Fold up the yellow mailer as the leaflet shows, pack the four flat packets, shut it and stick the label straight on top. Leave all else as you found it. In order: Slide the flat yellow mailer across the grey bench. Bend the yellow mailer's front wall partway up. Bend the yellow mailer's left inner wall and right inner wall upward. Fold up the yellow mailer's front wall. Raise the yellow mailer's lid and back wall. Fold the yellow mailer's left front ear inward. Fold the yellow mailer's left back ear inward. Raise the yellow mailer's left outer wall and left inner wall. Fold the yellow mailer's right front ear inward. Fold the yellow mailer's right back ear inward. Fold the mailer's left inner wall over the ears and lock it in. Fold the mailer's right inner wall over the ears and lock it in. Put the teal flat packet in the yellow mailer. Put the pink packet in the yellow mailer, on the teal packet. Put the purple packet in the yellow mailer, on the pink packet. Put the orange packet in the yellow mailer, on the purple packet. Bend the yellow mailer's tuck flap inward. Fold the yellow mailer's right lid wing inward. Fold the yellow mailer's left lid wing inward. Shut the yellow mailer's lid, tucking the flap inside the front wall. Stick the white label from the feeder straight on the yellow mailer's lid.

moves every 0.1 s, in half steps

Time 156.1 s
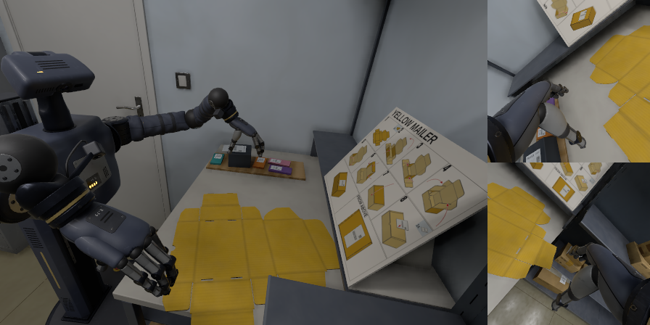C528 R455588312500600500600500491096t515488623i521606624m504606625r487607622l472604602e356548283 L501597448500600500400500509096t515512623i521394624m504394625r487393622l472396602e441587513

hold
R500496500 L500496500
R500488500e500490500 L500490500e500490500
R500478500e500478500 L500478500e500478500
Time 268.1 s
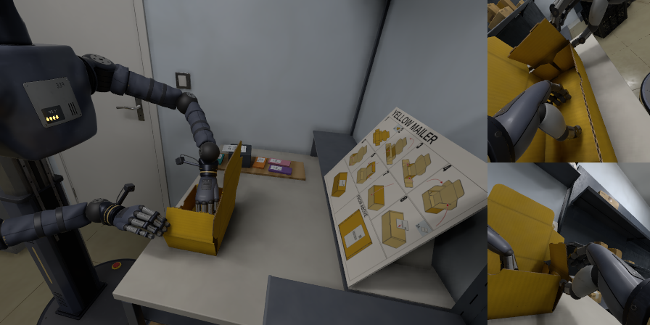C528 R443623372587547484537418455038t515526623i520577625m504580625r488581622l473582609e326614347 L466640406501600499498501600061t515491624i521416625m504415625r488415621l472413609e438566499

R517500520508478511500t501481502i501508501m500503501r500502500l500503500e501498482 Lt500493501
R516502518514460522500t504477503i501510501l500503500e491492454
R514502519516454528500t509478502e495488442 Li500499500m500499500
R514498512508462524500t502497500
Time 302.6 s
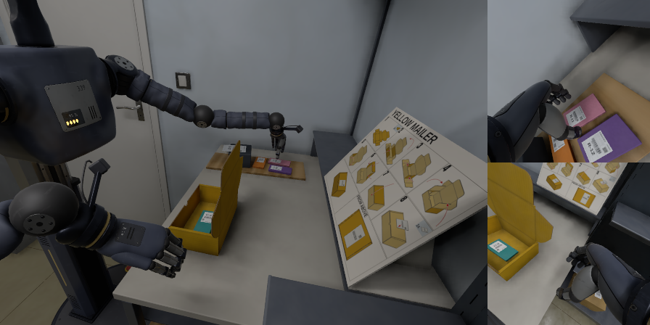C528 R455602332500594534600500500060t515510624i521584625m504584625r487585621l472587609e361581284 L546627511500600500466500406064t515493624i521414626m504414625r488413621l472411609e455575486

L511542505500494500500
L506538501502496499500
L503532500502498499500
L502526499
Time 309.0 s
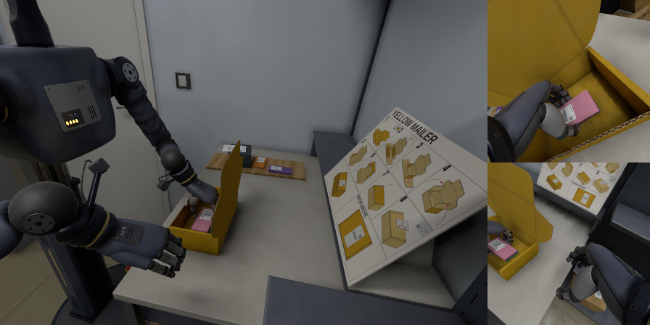C528 R455602332500594534600500500060t515510624i521584625m504584625r487585621l472587609e361581283 L469636399500600500402500521051t514487624i521422625m504422625r487422621l472425609e417610477

Lt502482498
hold
Lt501486498i500507499m500504499r500502500
Lt499495500i500502500m500501500r500501500
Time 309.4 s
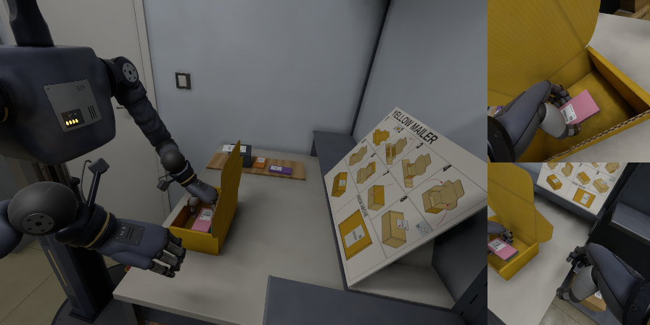C528 R455602332500594534600500500060t515510624i521584625m504584625r487585621l472587609e361581284 L469636399500600500402500521051t515487625i521422625m504422625r487422621l472425609e417610477

Lt499501500i500499500m500499500r500499500l500499500
Lt499502500i500498500m500498500r500497500l500497500
Lt499503500i500497500m500497500r500496500l500496500
Lt500504500i500496500m500496500r500495500l500495500
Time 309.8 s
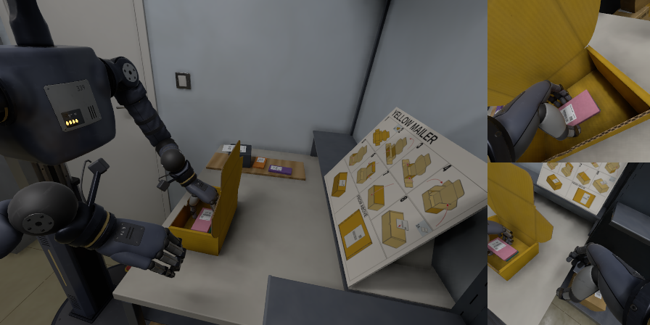C528 R455601332500594534600500500060t515510624i521584625m504584625r487585621l472587609e361581284 L469636399500600500402500521057t514491625i521419626m504419625r487418621l472422609e417610477

Lt500506500i500492500m500492500r500492500l500487499
Lt501504500
Li500496500m500496500
hold
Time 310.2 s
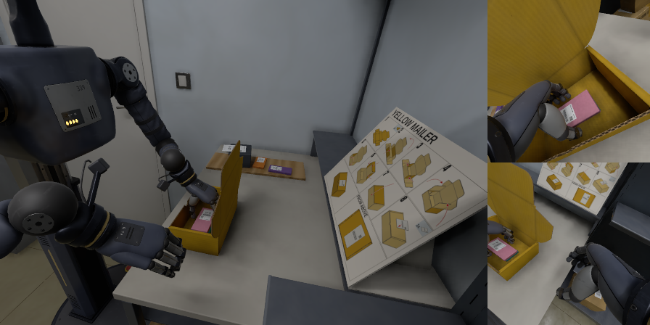C528 R455601332500594534600500500060t515510624i521584625m504584625r487585621l472587609e361581284 L469636399500600500402500521068t515495625i521412626m504412625r487412621l472410609e417610477

L500494500
L500470503t500499500
L502442506t500499500
L502426509
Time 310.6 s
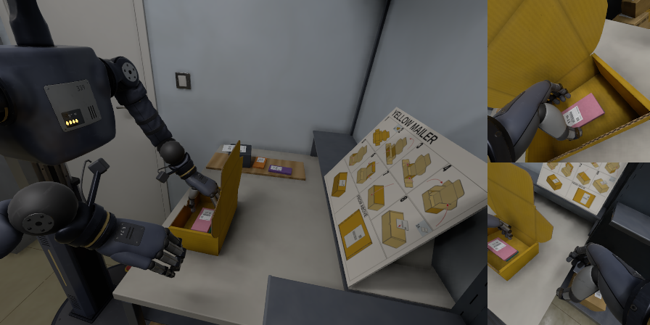C528 R455601332500594534600500500060t515510624i521584625m504584625r487585621l472587609e361581284 L469628400500600500402500520068t515495625i521412626m504412625r487411621l472409608e418609477

L502424516
L505442531
L512460553e513484538
L520474595500496500500e498478578
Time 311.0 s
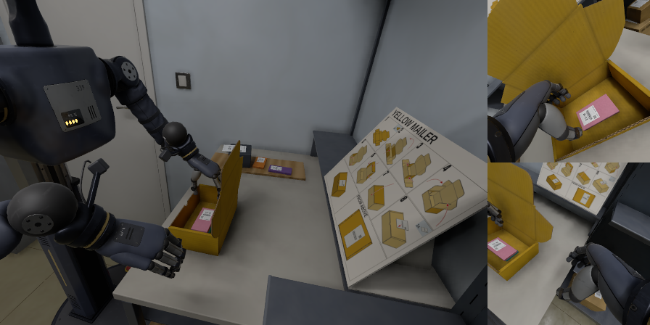C528 R455602332500594534600500500060t515510624i521584625m504584625r487585621l472587609e361581283 L471616409500600500402500520068t515495625i521412626m504412625r487411621l472409608e423607479

L527478631500492500500t500501500m500499500r501499500l500499500e481468613
L530484656500490500500
L534486664500488500500
L536488650500484500500
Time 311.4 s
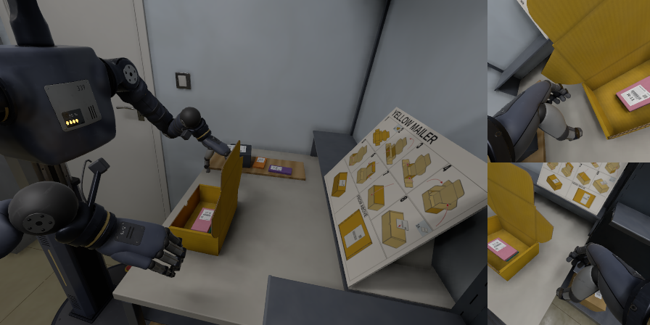C528 R455601332500594534600500500060t515510624i521584625m504584625r487585621l472587609e361581283 L478613443500600500401500512069t515495625i521412626m504411625r488411621l472408608e415597506

L540490629500478500500
L568496606500460500500
L600496588502440499500
L623498573503426500500
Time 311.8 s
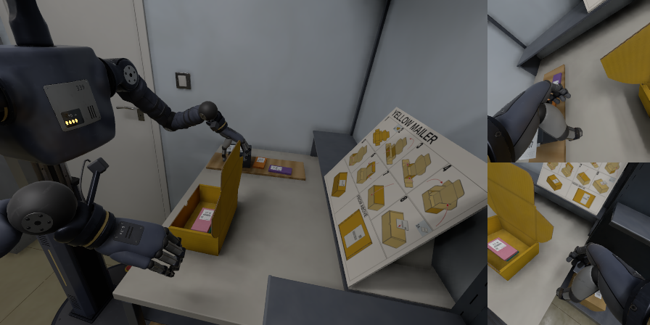C528 R455601332500594534600500500060t515510624i521584625m504584625r487585621l472587609e361581283 L494611465500600499403500477069t515495625i521412626m504411625r488411621l472408608e414592514

L635500565501418502500
L634502561502418499500
L626506556502422499500
L614514548502428499500
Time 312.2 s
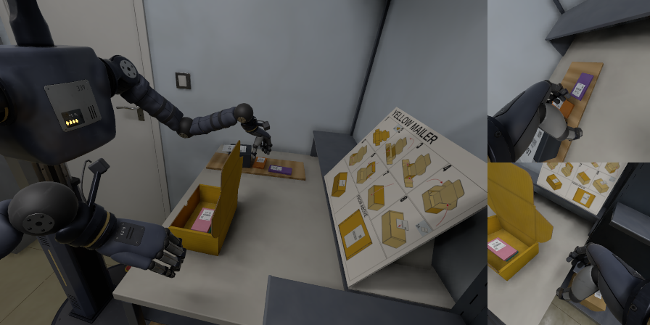C528 R455601332500594534600500500060t515510624i521584625m504584625r487585621l472587609e361581283 L522613479499600498432498427069t515495625i521412626m504411625r488411621l472408608e434592497

L606520539503434498500
L593526536503444498500
L579532536503456498500
L561540532503468498500
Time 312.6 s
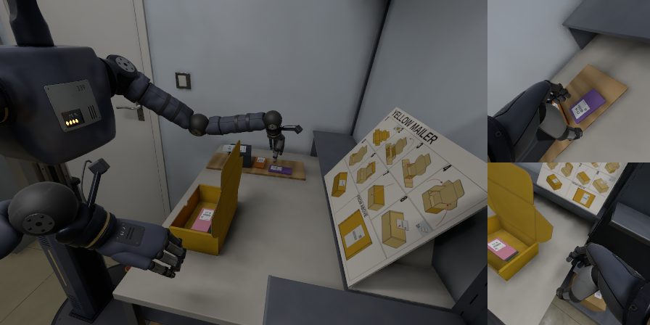C528 R455602332500594534600500500060t515510624i521584625m504584625r487585621l472587609e361581284 L541620488499600499465499406069t515496625i521412626m504411625r488411621l472408608e451583481

L545544527503476498500
L526532515502486499500
L512512503
hold
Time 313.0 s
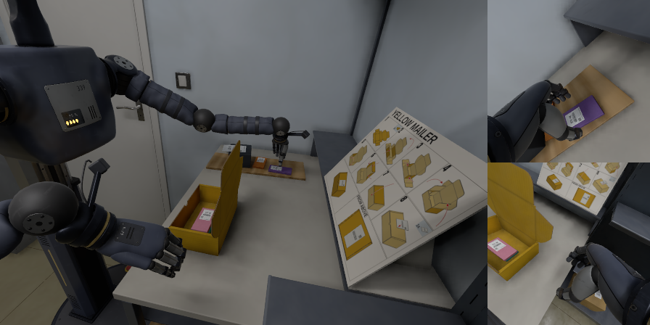C528 R455602332500594534600500500060t515510624i521584625m504584625r487585621l472587609e361581284 L546626491499600499473499404069t515496625i521412626m504411625r488411621l472408608e458576475

hold
L499500498502500499500
hold
Lm500501500r500501500l500501500
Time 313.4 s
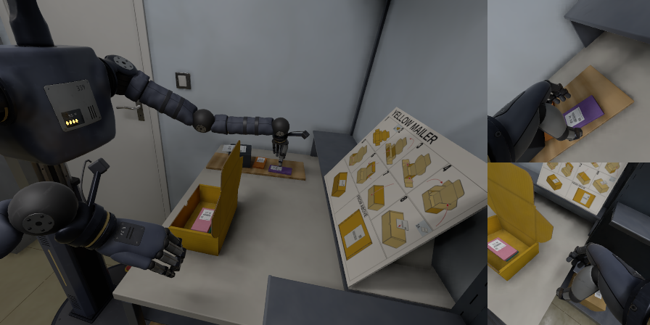C528 R455602332500594534600500500060t515510624i521584625m504584625r487585621l472587609e361581284 L546626491500600500473500404069t515496625i521412626m504411625r488411621l472408608e458576475

L497506500t500498500i500501500
L494516502500498500500t500493500i500503500m500502500l500501500
L491526504t500498500i500501500m500501500
L489530505500498500500t500493500i500504500m500503500
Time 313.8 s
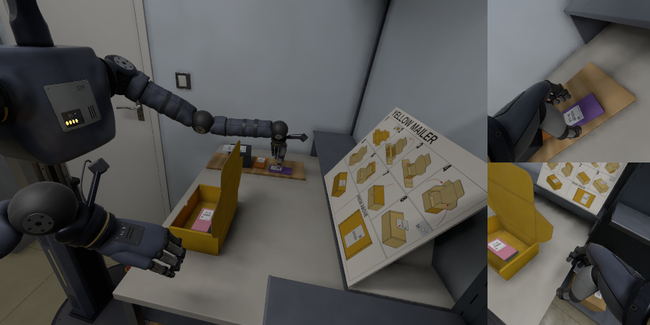C528 R455601332500594534600500500060t515510624i521584625m504584625r487585621l472587609e361581284 L544630492500600500474500403064t515491625i521413626m504412625r488411621l473410609e457578475

L492532503t500502500i500499500m500501500l500501501
L497530502t500503500m500499500
L498526501m500499500l500501500
L500522500
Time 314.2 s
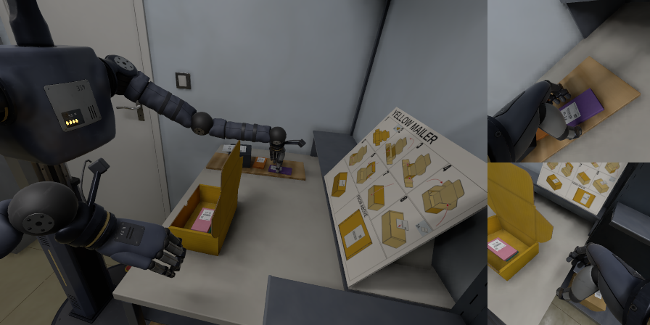C528 R455601332500594534600500500060t515510624i521584625m504584625r487585621l472587609e361581284 L543636492500600500475500403066t515493625i521413626m504413625r488411621l473411609e456579474

L500516500l500499500
Ll500500501
Ll500499500
Lt500496500i500504500m500505500r500505500l500504500
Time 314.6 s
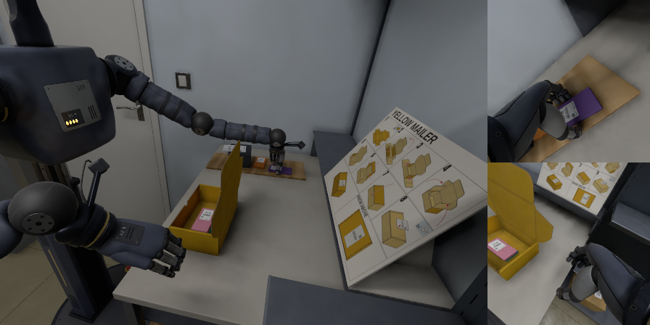C528 R455601332500594534600500500060t515510624i521584625m504584625r487585621l472587609e361581284 L543637492500600500475500403066t515494625i521413626m504413625r488411621l473411609e456579474

hold
Li500504500m500505500r500505500l500504500
Lt500497500i500504500m500505500r500505500l500505500
Lt500497500i500505500m500505500r500505500l500505500
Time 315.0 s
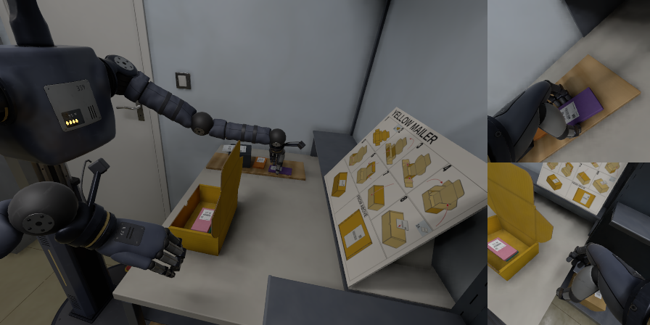C528 R455602332500594534600500500060t515510624i521584625m504584625r487585621l472587609e361581284 L543637492500600500475500403055t515489625i521418626m504420625r488419621l473417609e456579474

Lt500497500i500505500m500505500r499505500l500505500
Lt500501500i500505500m500500499r499505500l499504500
Lt500499500i500501500m500501500r500505500l500505500
Lt500491499i500503499m500502499
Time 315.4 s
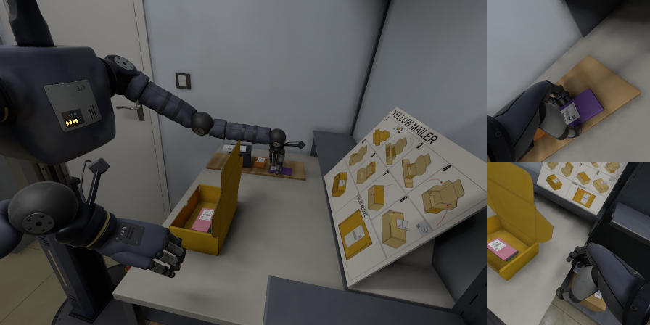C528 R455601332500594534600500500060t515510624i521584625m504584625r487585621l472587609e361581284 L543637492500600500475500403054t515491625i521422626m504421625r487423621l473423609e456579474

Lt501483498i500505499m500504499r500501500
Lt501480498i500508499m500504499
Lt500482498r500502500
Lt500482498i500511499m500507500l500502500
Lm500507499
hold
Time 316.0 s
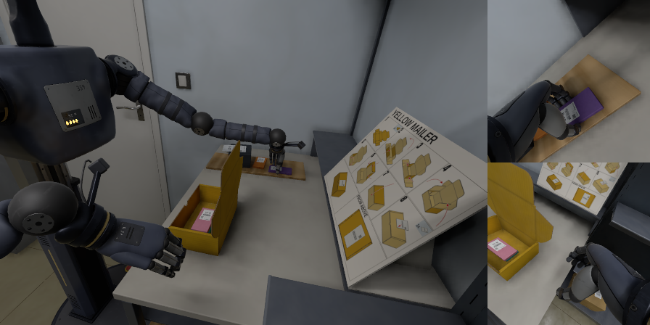C528 R455601332500594534600500500060t515510624i521584625m504584625r487585621l472587609e361581284 L543637492500600500475500403051t516488625i521422626m504422626r487423622l473426609e456579474

L500498500
L500488500
L499476498
L496460495500502500500t499481498
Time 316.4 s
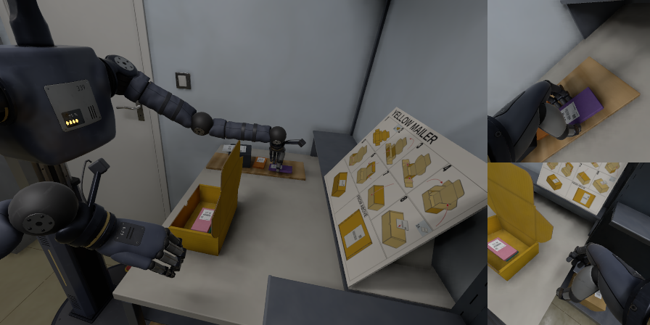C528 R455602332500594534600500500060t515510624i521584625m504584625r487585621l472587609e361581284 L543635492500600500474500403050t516488625i521422626m504422625r487423622l473426609e456579474

L492448489500506500500e489508525
L485440479500514500500
L473440470500524500500
L456446463500536500500
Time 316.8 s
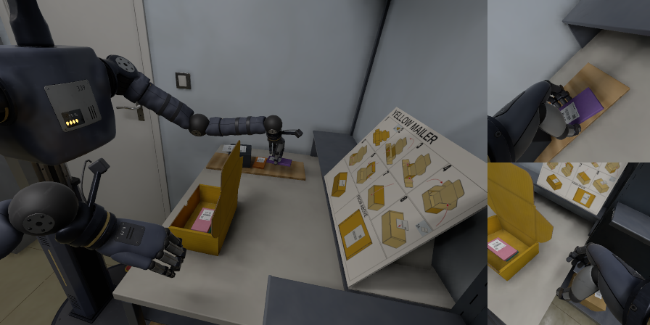C528 R455602332500594534600500500060t515510624i521584625m504584625r487585621l472587609e361581283 L539621487501600500461501408050t515488625i521422626m504422625r487423622l473426609e452583481

L436454460500548500500
L415460456500560503500
L400468452500566503500
L391478449498568501500
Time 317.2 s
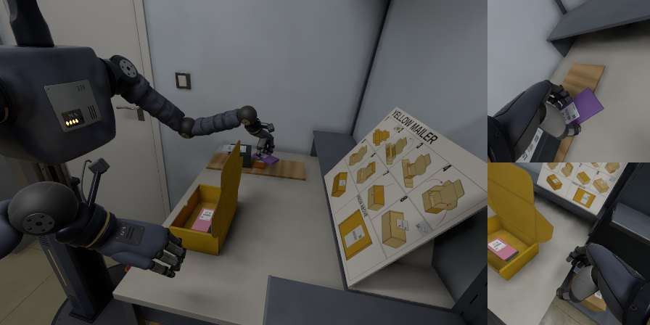C528 R455601332500594534600500500060t515510624i521584625m504584625r487585621l472587609e361581283 L523614478500600501429501429050t515488625i521422626m504422625r487423622l473426609e436592495

L388488446498568501500e415510577
L377496444498570501500
L367500441500572503500
L370502434500568503500
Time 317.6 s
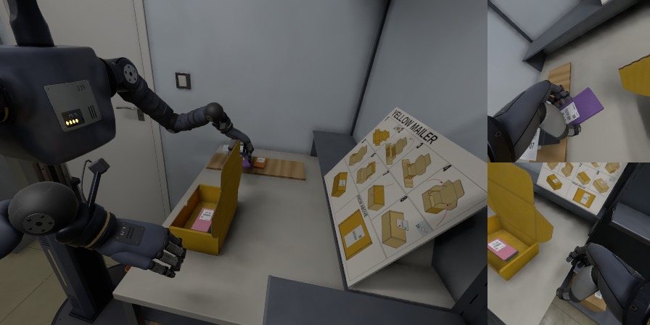C528 R455601332500594534600500500060t515510624i521584625m504584625r487585621l472587609e361581284 L493612464500600501402501480050t515488625i521422626m504422625r487423622l473426609e417593511

L386502425498560501500
L420504405498546501500
L453504386498532501500
L469506364498524501500
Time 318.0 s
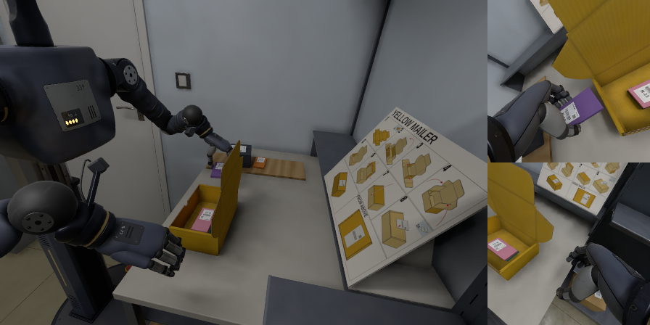C528 R455601332500594534600500500060t515510624i521584625m504584625r487585621l472587609e361581284 L477613442501600500401501511050t515488625i521422626m504422625r487423622l473426609e412595511

L470506351498518501500
L471506355498514501500
L472508371500510500500
L479518401e521522417
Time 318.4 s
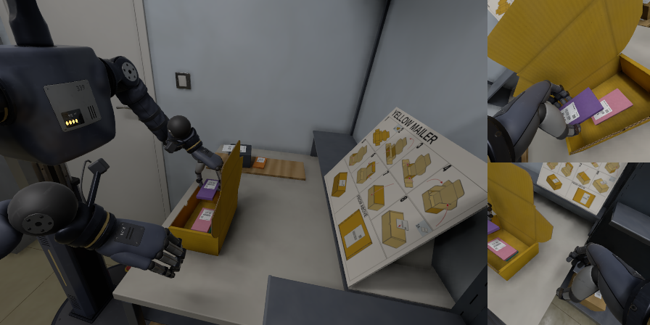C528 R455602332500594534600500500060t515510624i521584625m504584625r487585621l472587609e361581284 L471615412500600500402500521050t515488625i521422626m504422625r487423622l473426609e422605487

L485532429
L490550453
L492560466
L495556479
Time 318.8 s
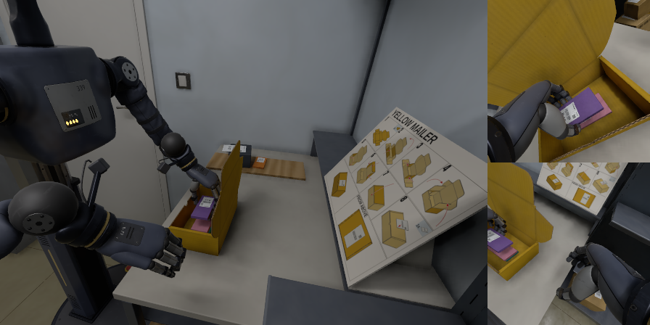C528 R455601332500594534600500500060t515510624i521584625m504584625r487585621l472587609e361581283 L469626402500600500402500520050t515488625i521422626m504422625r487423622l473426609e420608478

L498546491
L500536497
L500528500t500481497i499509499r501503499
L500516500
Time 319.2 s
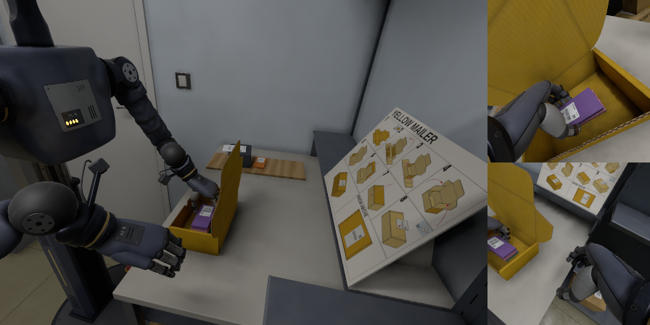C528 R455601332500594534600500500060t515510624i521584625m504584625r487585621l472587609e361581283 L469633402500600500402500521051t515488625i521422626m504422625r487423622l473426609e417609479

hold
hold
Lt500487498i500507499m500504499r500502500
Lt500496500i500502500m500501500r500501500
Lt500501500i500499500m500499500r500499500l500499500
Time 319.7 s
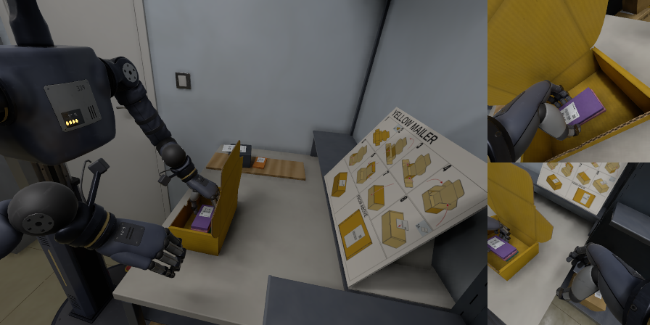C528 R455602332500594534600500500060t515510624i521584625m504584625r487585621l472587609e361581283 L469633402500600500402500521051t515488624i521422626m504422625r488423621l473426609e417609479

Lt500502500i500497500m500498500r500498500l500497500
Lt500503500i500496500m500496500r500496500l500496500
Lt500503500i500495500m500495500r500494500l500494500
Lt500505500i500492500m500492500r500491500l500486500
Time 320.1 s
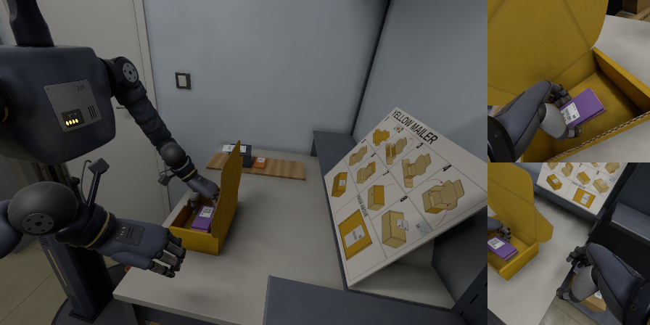C528 R455602332500594534600500500060t515510624i521584625m504584625r487585621l472587609e361581283 L469633402500600500402500520059t515492625i521417626m504418625r488419621l473422609e417609479

Li500494500
Lt500502500l500493499
hold
L501494502r500499500
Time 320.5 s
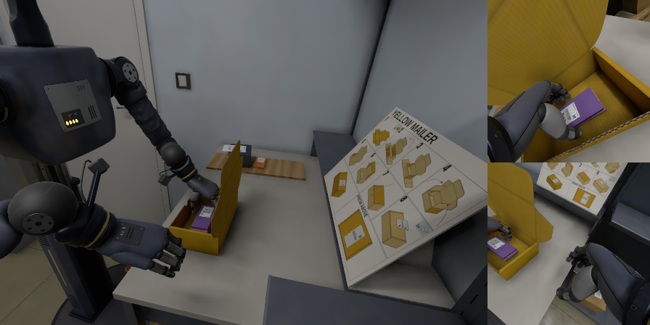C528 R455602332500594534600500500060t515510624i521584625m504584625r487585621l472587609e361581283 L469633402500600500402500520068t515495625i521412626m504412625r488412621l473410609e417609479

L501474504
L500452507
L500440510e528490497
L501438514
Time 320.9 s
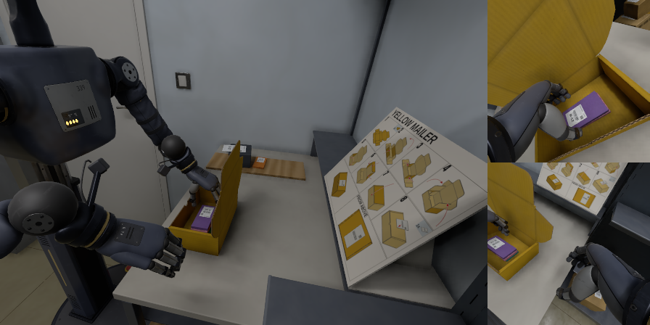C528 R455602332500594534600500500060t515510624i521584625m504584625r487585621l472587609e361581283 L469624403500600500402500520068t515495625i521412626m504412625r487411621l473410609e420608478

L506450528
L510466550i500499500
L517476587t500495500i500501500m500502500
L524482624t500500499i500499500m501500500r500501500
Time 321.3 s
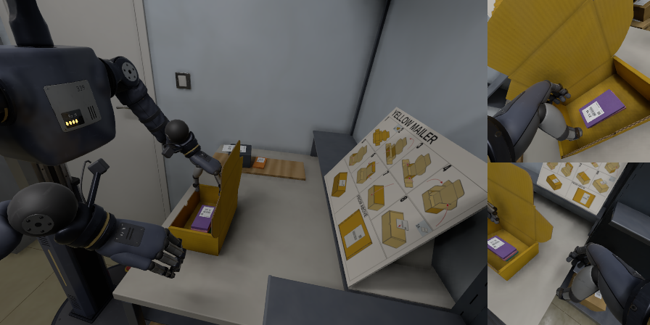C528 R455602332500594534600500500060t515510624i521584625m504584625r487585621l472587609e361581283 L472616414500600500402500520067t515494625i521411626m504412625r488411621l473410609e422605487

L531484651t500495500i500502500m500502500
L534486661t500501500i500501500m500499500
L532486652e448410635
L538486636m500499500e455410608
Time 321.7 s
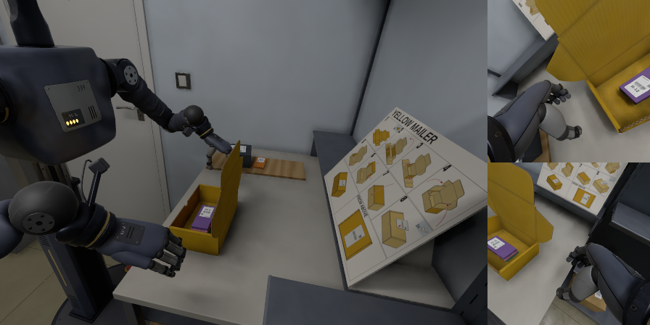C528 R455601332500594534600500500060t515510624i521584625m504584625r487585621l472587609e361581283 L478613448500600500402500521065t515493624i521413626m504412625r488412621l473410609e412590517

L563484613503500500500
L590484595504500499500
L614486585506500498500
L622490582508500497500
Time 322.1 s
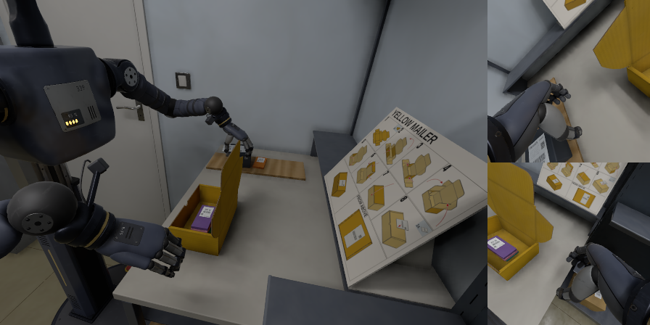C528 R455601332500594534600500500060t515510624i521584625m504584625r487585621l472587609e361581283 L493610468500600502402500521066t515493624i521413626m504412625r488412621l473410609e413578526

L607492585508500497500
L589500594510500497500
L582518608514498495500
L582536618516498491500
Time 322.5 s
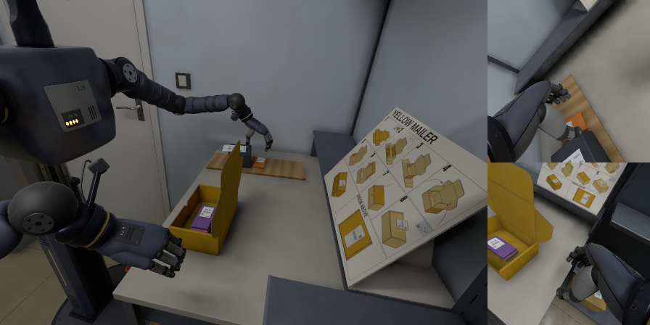C528 R455601332500594534600500500060t515510624i521584625m504584625r487585621l472587609e361581283 L518610491502600510402500521066t515493624i521413626m504412625r488412621l473410609e421574524

L583552620517500490500
L581558614517500490500
L567552595516500491500
L550540568514500492500
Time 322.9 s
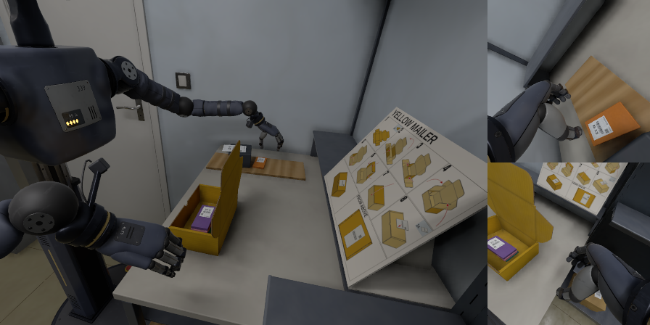C528 R455601332500594534600500500060t515510624i521584625m504584625r487585621l472587609e361581283 L535620516508598520402504521066t515493624i521413626m504412625r488412621l473410609e429575520

L526522535
hold
hold
hold
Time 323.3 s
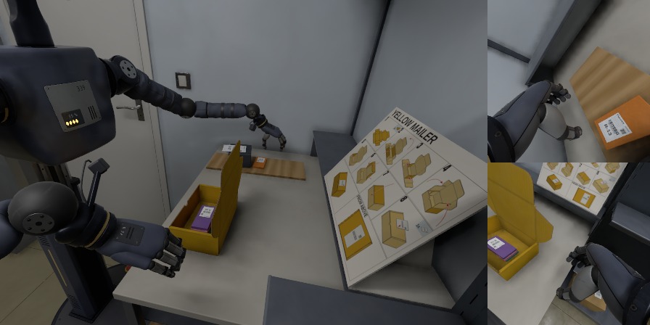C528 R455602332500594534600500500060t515510624i521584625m504584625r487585621l472587609e361581283 L539623521510597524402505521066t515493624i521413626m504412625r488412621l473410609e431576517

hold
hold
hold
L497522502506500495500
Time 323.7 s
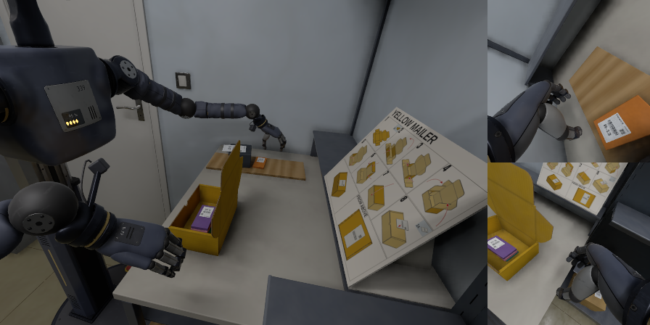C528 R455601332500594534600500500060t515510624i521584625m504584625r487585621l472587609e361581283 L539623521511596524402506521066t515493624i521413626m504412625r488412621l473410609e431576517

L494542505513498491500
L494550505511498492500
L494546505506500495500
L492538503504500499500
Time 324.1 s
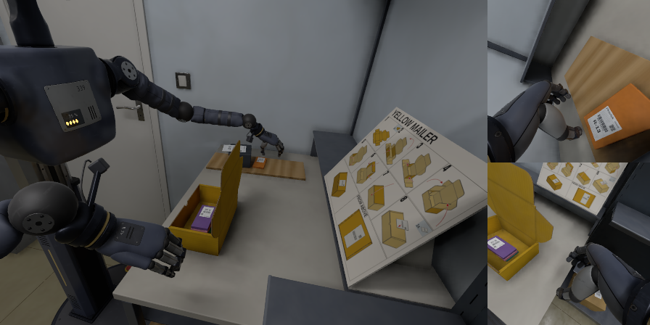C528 R455601332500594534600500500060t515510624i521584625m504584625r487585621l472587609e361581283 L537633522515594531403509521066t515493624i521413626m504412625r488412621l473410609e428580516

L492526499
L492512489
L491502474
L488500457
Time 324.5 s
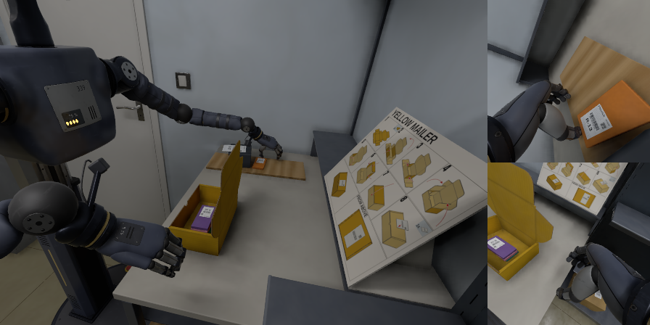C528 R455601332500594534600500500060t515510624i521584625m504584625r487585621l472587609e361581283 L536636519515594532403509521066t515493624i521413626m504412625r488412621l473410609e426582516

L485500446
L486500441
L487500442
L488500454
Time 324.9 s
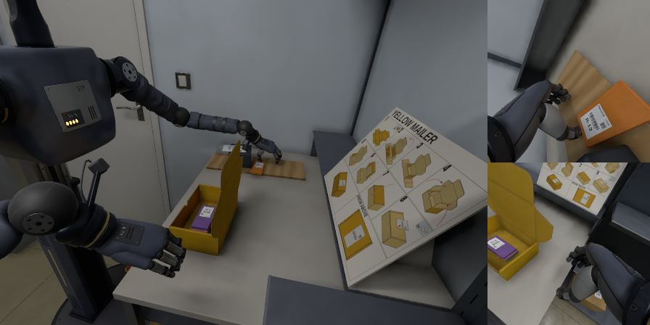C528 R455602332500594534600500500060t515510624i521584625m504584625r487585621l472587609e361581283 L532636506515594532403509521066t515493624i521413626m504412625r488412621l473410609e424586514

L492498469
L499488486
L505474494
L504470485496500501500
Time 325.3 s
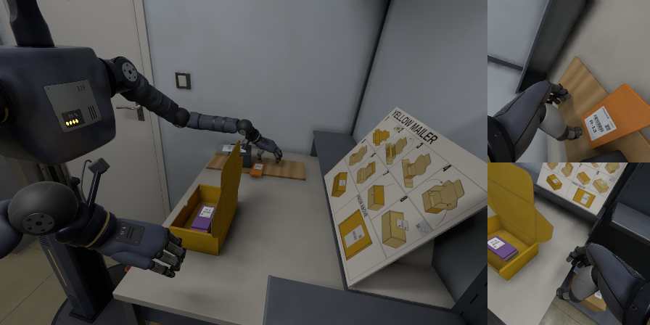C528 R455601332500594534600500500060t515510624i521584625m504584625r487585621l472587609e361581283 L532633503515594532403508521066t515493624i521413626m504412625r488412621l473410609e424586513

L497472465489500505500
L485476432478502511500
L474482410471502514500
L462492431471504514500
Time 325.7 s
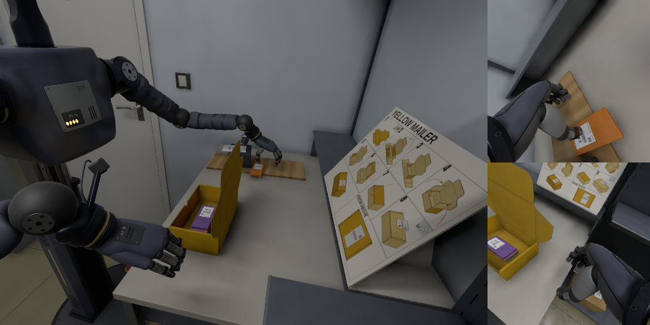C528 R455602332500594534600500500060t515510624i521584625m504584625r487585621l472587609e361581283 L528628487508599515402504521066t515493624i521413626m504412625r488412621l473410609e426587512

L454498467473506515500
L442502493478506511500
L441502504483506507500
L462502503489504505500
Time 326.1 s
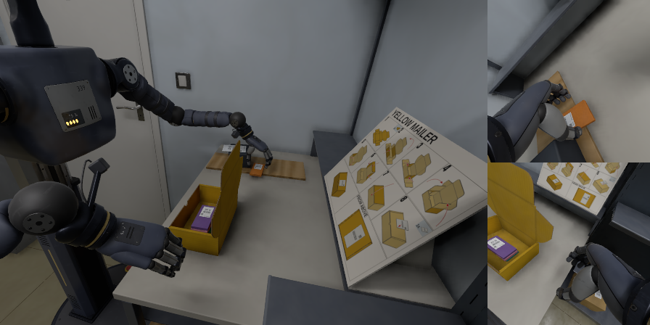C528 R455601332500594534600500500060t515510624i521584625m504584625r487585621l472587609e361581283 L516629485501600501403501525066t515493624i521413626m504412625r488412621l473410609e418586517

L488500501
hold
hold
hold
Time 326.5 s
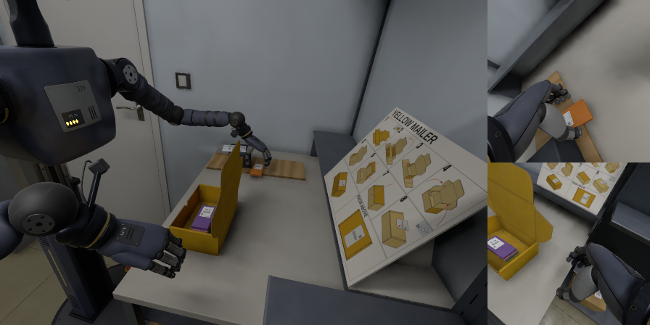C528 R455602332500594534600500500060t515510624i521584625m504584625r487585621l472587609e361581283 L516629484500600500403500525066t515493624i521413626m504412625r488412621l473410609e417585518

hold
hold
hold
L503510500500498500500
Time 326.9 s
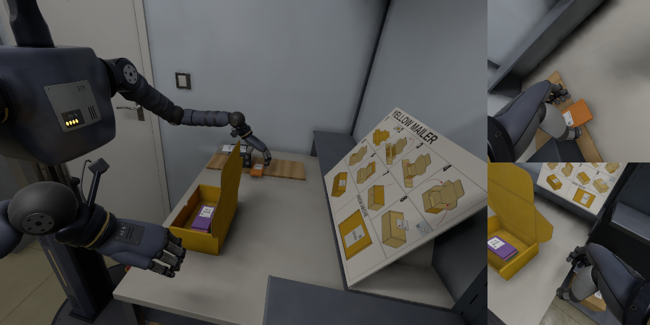C528 R455601332500594534600500500060t515510624i521584625m504584625r487585621l472587609e361581283 L516629484500600500403500525066t515493624i521413626m504412625r488412621l473410609e417585518

L504520502500496500500
L502526503500496500500
L502528503
L501528502
